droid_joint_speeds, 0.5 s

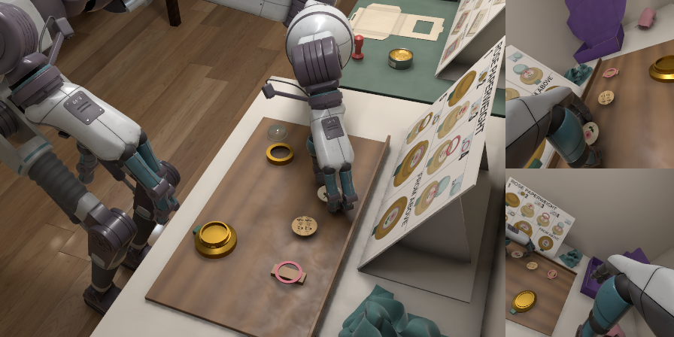R joints 83 76 -12 129 -102 97 -139, 580 -390 287, 0 0 -100, 100 0 0, 119, tips 21 -14 152, 30 130 154, 6 130 155. L joints 98 33 -63 109 56 -73 23, 737 -35 28, 0 0 -100, -72 70 0, 59, tips 21 -18 153, 30 -98 154, 6 -98 154. Torso joints 288. Camera 1040 -779 834, -39 62 -68, 87 48 -7

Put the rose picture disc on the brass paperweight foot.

[0.00, 0.00, 0.00, 0.00, 0.00, 0.00, 0.00, 0.00, 0.000, 0.000, 0.000, 0.000, 0.000, 0.000, 0.000, 0.000, 0.000, 0.00, 0.00, 0.00, 0.00, 0.00, 0.00, 0.00, 0.60, 0.000, -0.010, 0.000, 0.000, 0.012, 0.000, 0.000, 0.015, -0.001, 0.000]
